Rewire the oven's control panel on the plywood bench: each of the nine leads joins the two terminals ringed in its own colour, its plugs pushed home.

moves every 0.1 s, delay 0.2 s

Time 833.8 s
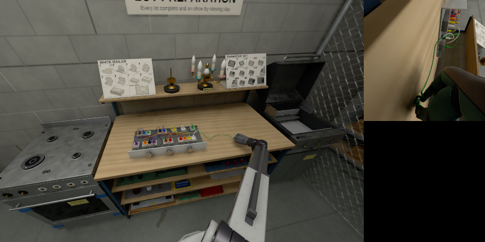C538 R625703442521555581404496528000t515538622i516560622m506537587r492531579l482533570e627666378

hold
Ri499503501
Ri500497500
Ri501496499
Ri501495499
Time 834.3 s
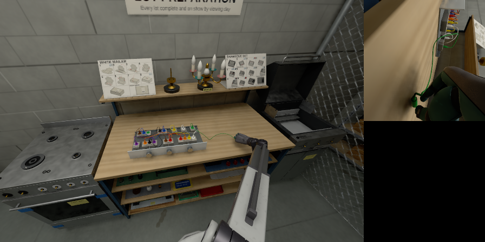C538 R624702442521555581404496528000t515538622i516561622m506537587r492531579l482533570e627665377

hold
Ri500499500
Ri500499500
Ri500498500
Ri500496499
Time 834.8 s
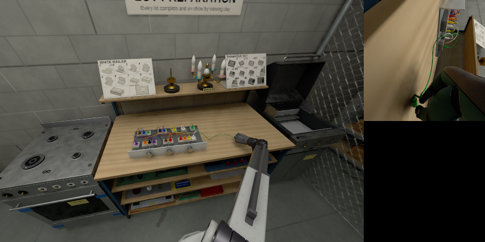C538 R624702442521555581404496528000t515538622i517557621m506537587r492531579l482533570e627665377

R500499501t500498500i499503501
R500497501t500494500i499508502
R500495501t500491500i498511502
R499495500
R499496500
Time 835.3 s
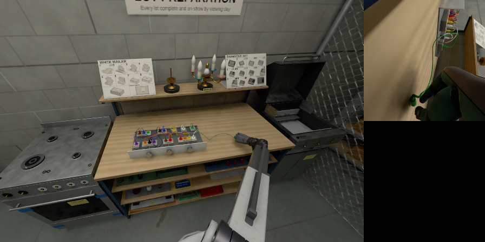C538 R625701442521555581404496528001t515533622i516562622m506537587r492531579l482533570e627664377

hold
hold
R499500501
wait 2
R500505502
R501510502
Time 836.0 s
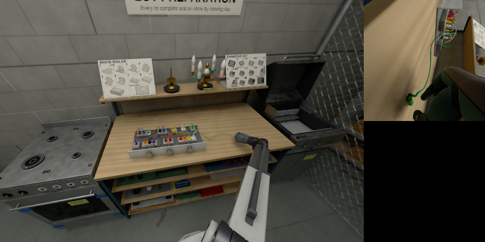C538 R624699442521555581404496528007t515529622i515566623m506537587r492531579l482533570e627663377

R501511501
R500509500
R499507499
R499506498
R500504498
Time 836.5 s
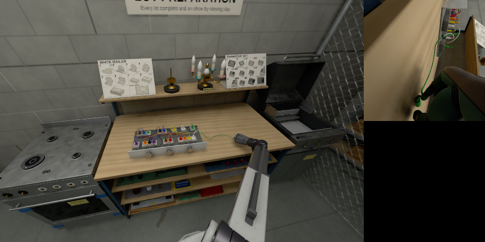C538 R625704442521555581404496528007t515529622i515566623m506537587r492531579l482533570e627667378

R500502499
hold
R499501500
hold
Rt502500500
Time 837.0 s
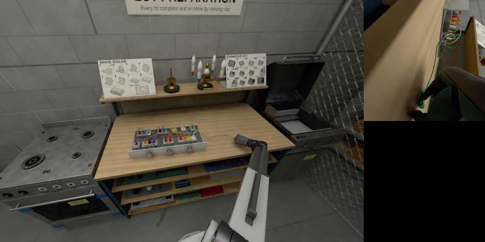C538 R625705442521555581404496528007t514529622i515566623m506537587r492531579l482533570e627668377

hold
Rt503500499
hold
R499501499
Rt503500500
hold
Rt504501501
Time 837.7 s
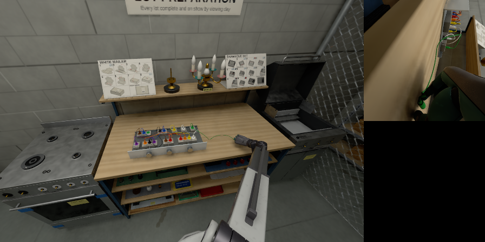C538 R625705441521555581404496528007t514529621i515566623m506537587r492531579l482533570e627668377

hold
Rt503500501i500499500
Rt502503500i501495499
Rt502505500
Rt501505500
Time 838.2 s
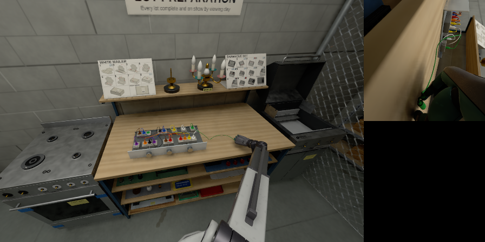C538 R625705441521555581404496528007t514529622i515566623m506537587r492531579l482533570e627668377

Rt501506500i499502501
Rt501505500
Rt502505500
Rt502506500i500499500
Rt502506499i501496499
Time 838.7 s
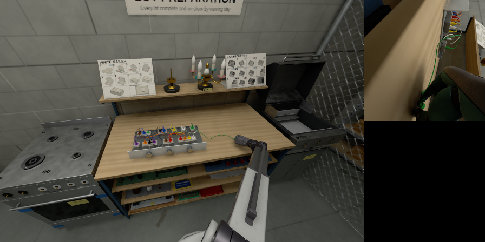C538 R625706441521555581404496528001t513535622i516564622m506536587r492531579l482533570e627668377

Rt502502499i501495499
Rt502504499i500498500
Rt503508497i501494499m500499498r500500497l501499499
Rt503513495i501490498m500498496r500499496l501499496
Rt503514495i502488497r500499496l502499496
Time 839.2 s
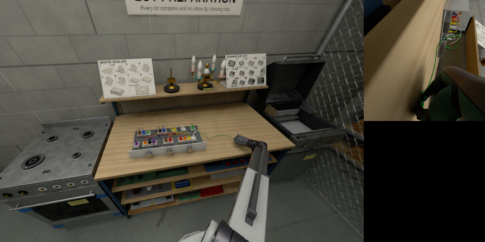C538 R625706441521555581404496528000t513537622i516562622m506536587r492531578l482533570e627668377

Rt503511496i502490498m501498496r500499496l502499496
Rt502508498i501494499m501498496r500499496l502500496
Rt502507498i500495499m501498496r500499496l501499496
Rt502509497i500493498m500498496r500499496l501499497
Rt502511496i501492498m500498496r500499496l500500497
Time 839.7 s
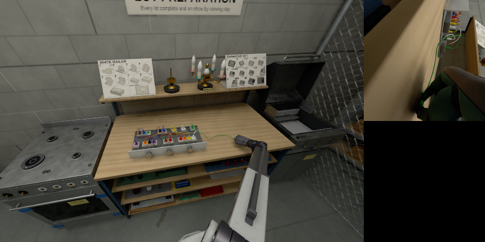C538 R625705441521555581404496528000t514538622i516561622m507535583r492530573l483531564e627668377

Rt502508498i501494499m500499496r500499496l500500497
R499499501t502507498i501495499m500499496l500501499
R499497501m500499496r500500498
R500494501m500499496r500501499l500500502
R500492501
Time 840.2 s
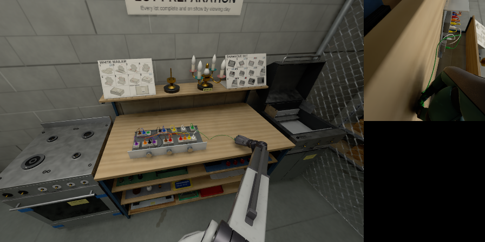C538 R625705441521555581404496528000t514538622i516562622m507534579r492528568l483531560e627668377

R499492501
R499492501
hold
R500498500
hold
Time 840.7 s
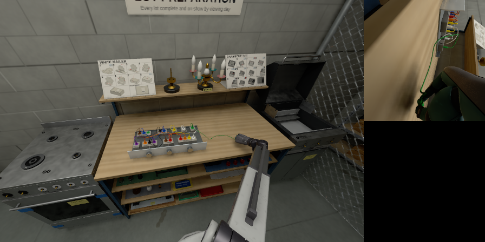C538 R625702441521555581404496528000t515538622i516562622m507533576r492529569l483531561e627665377

hold
R498503501500506500500
R497506501500513500500
R497508501500515500500t501508498
R497508501500514500500
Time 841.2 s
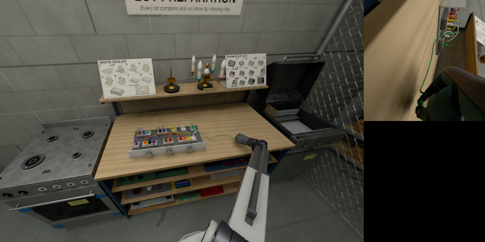C538 R625702441526556579406496534000t515538622i516562622m507533576r492529569l483531561e626665376

R497507501500509500500t501507498
R498504500500505500500
hold
hold
hold
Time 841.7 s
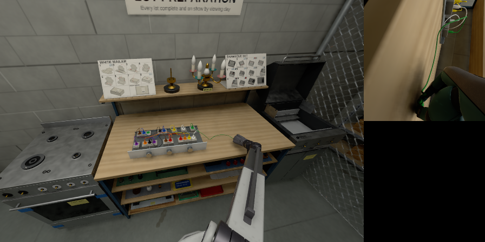C538 R624705441539556573414495550000t514539623i516562622m507533576r492529569l483531561e616668373

Rt501506498i500495499m500500501r499500500l501500502
Rt501500499i500499500m500501504r499500503l500501505
Rt500493499i499503500m500502508r499501507l500501505
Rt500491500i499504501m500502506r500502507
Rt500491500i499505501m500502507r500502506
Rt501495500i500503500r500501503l500501505
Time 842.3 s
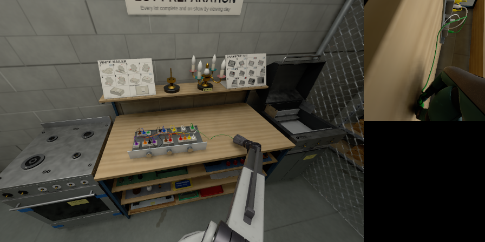C538 R624705441539556573413495550000t515535622i516563622m507534581r491530574l482531565e616668373

Rt501498500i500501500
hold
R500500501500499500500
R500500500500497500500t501500500
R500500499500493500500
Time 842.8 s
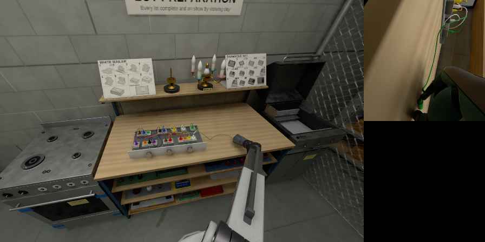C538 R624705441539556573413495549007t515529622i515566623m507536586r492531578l482532570e617668373

R501499497500488500500
R502500497500486500500
R501501497499487500500
R500502498499490500500
hold
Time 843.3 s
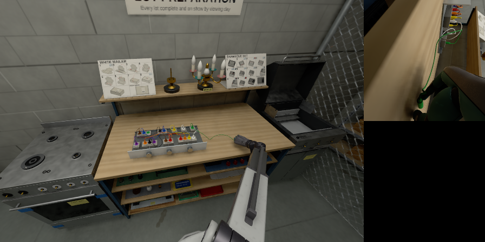C538 R624705440526555579406495533007t515529622i515566623m507536586r492531578l482532570e623668374

hold
hold
R499501501t501503500
R498501501t501505500i500498500
hold
